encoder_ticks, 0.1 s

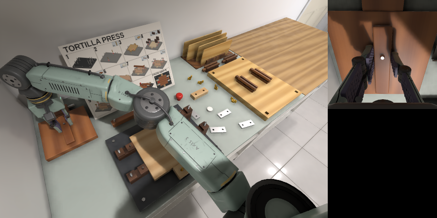R joints -24 105 -94 45 103 -98 50, 692 490 919, 0 0 -100, 32 -95 0, 30. Torso joints 597. Base. Camera 261 218 1444, 60 -19 -78, -26 -96 3
1780,3242,983,2556,3224,931,2617,30,597,0,0,2048

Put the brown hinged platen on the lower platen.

1765,3261,996,2521,3222,900,2584,0,597,0,0,2048
